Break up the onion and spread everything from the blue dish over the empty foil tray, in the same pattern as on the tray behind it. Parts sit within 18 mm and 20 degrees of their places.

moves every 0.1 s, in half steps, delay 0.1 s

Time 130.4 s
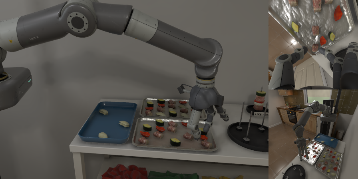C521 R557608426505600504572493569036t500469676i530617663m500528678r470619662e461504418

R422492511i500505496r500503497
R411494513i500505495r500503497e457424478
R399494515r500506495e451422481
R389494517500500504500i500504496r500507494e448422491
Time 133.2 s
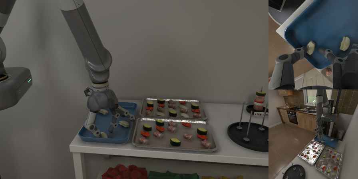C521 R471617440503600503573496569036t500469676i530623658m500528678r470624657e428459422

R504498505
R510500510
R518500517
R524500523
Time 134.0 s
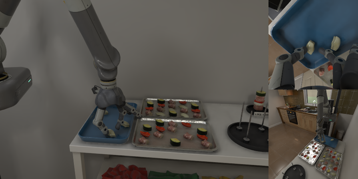C521 R478617447502600503573496569036t500469676i530623658m500528678r470624657e432462425

hold
hold
hold
R500488500
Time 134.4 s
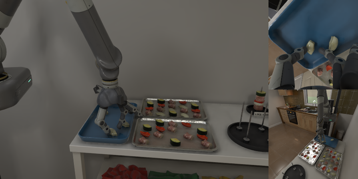C521 R479617448503600503573496569036t500469676i530623658m500528678r470624657e432462426

R500474500
R500466500
R500466500499500502500
R500468500498500503500
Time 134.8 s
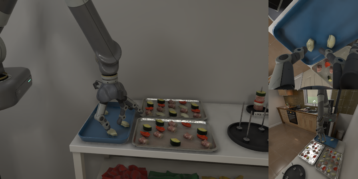C521 R479610448502600502573497569036t500469676i530623658m500528678r470624657e427459425

R500470500496500502500
R502472501496500502500
R502478501498500503500
R500488500
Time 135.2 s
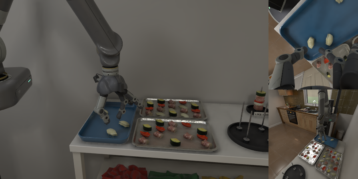C521 R479604448500600500573499569036t500469676i530623658m500528678r470624657e424456426

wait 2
R500500500
hold
Rt500491504m500509503
Rt500471507m500529506
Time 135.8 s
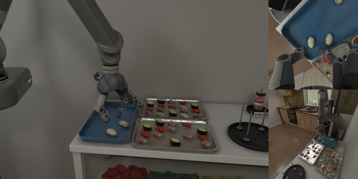C521 R479604448500600500573500569037t500469676i530623658m500529678r470624657e424456426

Rt500451503m500546503
Rt500448497m500547498
Rt500464495m500536494
Rt500482496
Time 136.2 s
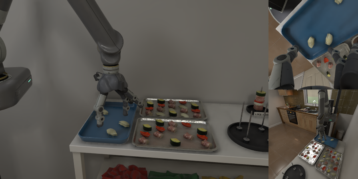C521 R479604448500600500573500569132t500422680i530623658m500577682r470624657e424456426

Rt500490497
Rt500493497
Rt500501498m500496500
Rt500511499m500488500
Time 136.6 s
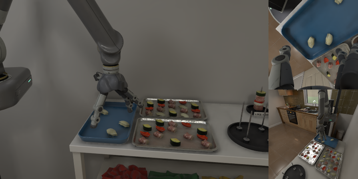C521 R479604448500600500573500569152t500408676i530623658m500590678r470624657e424456426

Rm500488500
R500500500500498500500t500511499m500489499
R498500499t500508500m500489500
R498500499500498500500t500507500m500489500
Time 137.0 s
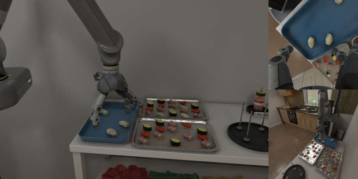C521 R479604448500600500572500569130t500421676i530623658m500575678r470624657e424456426

R499500497t500506500m500488500
R499500497500498500500t500507500m500489500
R498500499t500507500m500488500
R498500499500498500500t500508500m500488500
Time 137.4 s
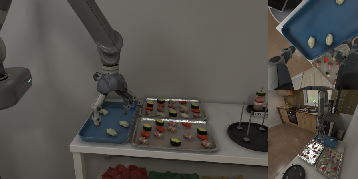C521 R479604447500600500571500570109t500429676i530623658m500561678r470624657e423456425

Rt500509500m500488500
R498500499500498500500t500509499m500488495
R498500499500496500500t500509500m500488490
Rt500509500m500487484
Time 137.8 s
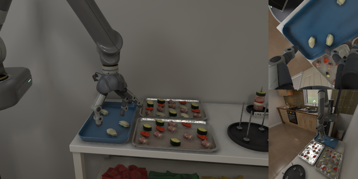C521 R478604447500600500570500571084t500438676i530623658m500545676r470624657e423456425

R499500497t500510500m500488487
R499500497500498500500t500510500m500489492
R498498499t500511495m500497497
R498498499500498500500t500512489m500497499
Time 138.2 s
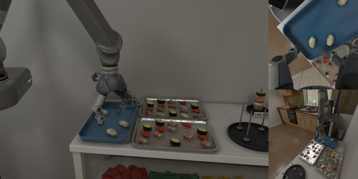C521 R478604447500600500569500573059t500448676i530623658m500531661r470624657e423456425

R498500499500498500500t500512485m500497499
R498506499501498498500t500512486
R498514499505498496500t500510491
R498522499509498492500t500508495m500499500
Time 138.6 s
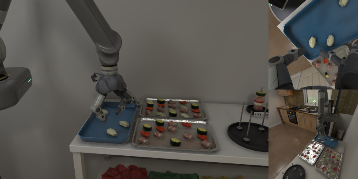C521 R478605447501600501568499574040t500464660i530623658m500528660r470624657e423456424

R498530499513498489500t500500503i500501499m500498500
R500532500514500487500t500495505i500499500m500495499r500497503
R500530500511500488500t500500501i500501498m500500501r500501500
R500522500509500492500t500504498i500504497m500501501
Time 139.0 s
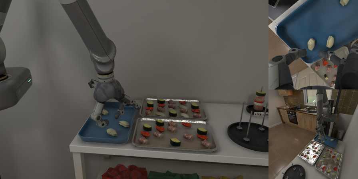C521 R478611447509599510566486573036t500466661i530621660m500525660r470624658e426458419

R498514499506500494500i500503497r500501499
Ri500505496m500501500
R500502500501500498500i500502498
hold
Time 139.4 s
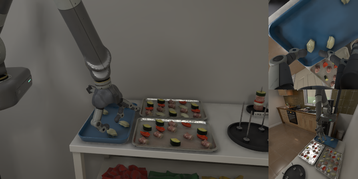C521 R478614447513598514566481573033t500470658i530624658m500527661r470623658e426459417

Rr500502498
R500502500
R500514500
R498526499502498501500
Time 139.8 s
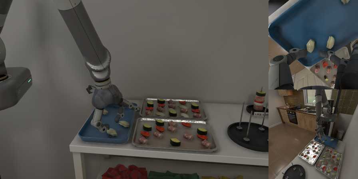C521 R478615447513598514566481573033t500470658i530625657m500527660r470623659e427460417

R500528500
R501524498
R500520500
R499514502
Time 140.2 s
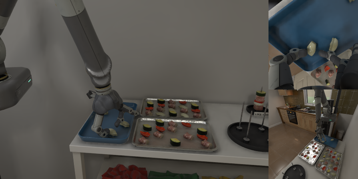C521 R478621446512598515565481573033t500470658i530625657m500527660r470623659e432464417

R500506500
hold
R500500500
hold
Rt500504500m500495500r500502498
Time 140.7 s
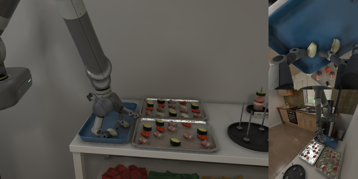C521 R478622447512598515565481573033t500470658i530625657m500527660r470623659e433464417

Rt500505500
Rm500495500
Rt500504500m500495500
Rt500503500m500495500
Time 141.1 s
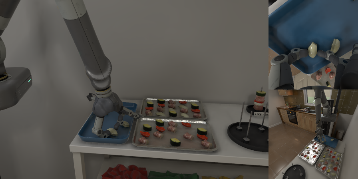C521 R478622447512598515565481573024t500474658i530625657m500522660r470622660e433464417

Rt500499499m500499499
Rt500500498i500497502m500497498r500501499
Ri500493506r500498501
Rt500502499i500493506m500496499r500497503
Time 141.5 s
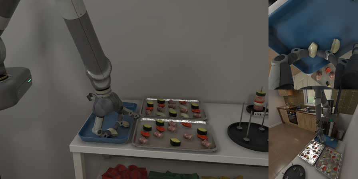C521 R478622447512598515565481573022t500475658i530623658m500519660r470621660e433464417

Ri500493505r500497502
Ri500492506r500499501
Rt500503499i500492506r500498501
Rm500497499r500496503
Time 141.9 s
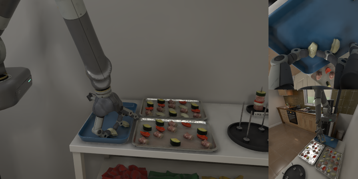C521 R478622447512598515565481573020t500475658i530614665m500518660r470617664e433464417

R500498500i500495503r500497502
R500490500r500496503
R500478500
R500468500
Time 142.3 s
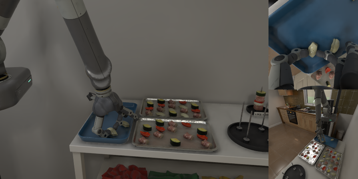C521 R478620447512598515565481573019t500475658i530608669m500518659r470613667e431463417

R502462501
R520466509
R543474525499502502500
R578482545499504502500
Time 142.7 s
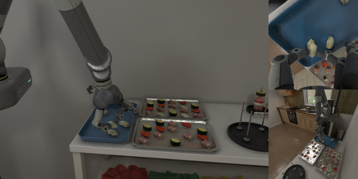C521 R481613448513598514566481573019t500475658i530608669m500518659r470611668e427460417

R607486559499506502500
R617496565497506501500e559544534
R612504562498506499500e561550535
R582512545500506500500
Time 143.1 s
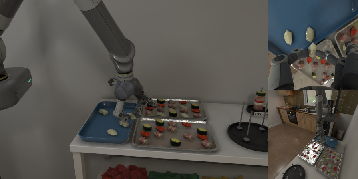C521 R504611461512599513569483571019t500476658i530608669m500518659r470611668e440469424

R549516526
R521522512
R505528503
R500528500
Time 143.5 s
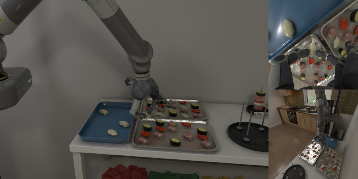C521 R513615466511599512570483569019t500476658i530608669m500517659r470611668e446475427

R501524498
R498518499
R498512499
hold
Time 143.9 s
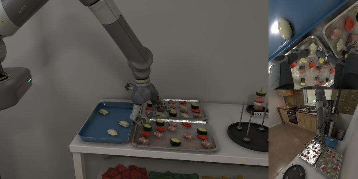C521 R513620466512599512570483569019t500476658i530608669m500517659r470611668e448477427

hold
hold
Rt500501500m500499500
R500498500t500499500m500499500
Rt500498500m500502500
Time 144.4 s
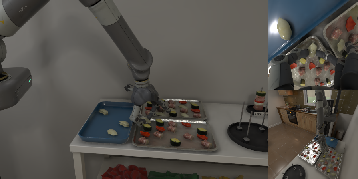C521 R513620466512598512570483569019t500476658i530608669m500518660r470611668e447477427

Rt500497500m500503500
Rt500497500m500504500
Rt500499500i500507496m500505500r500506496
Ri500512492r500509493
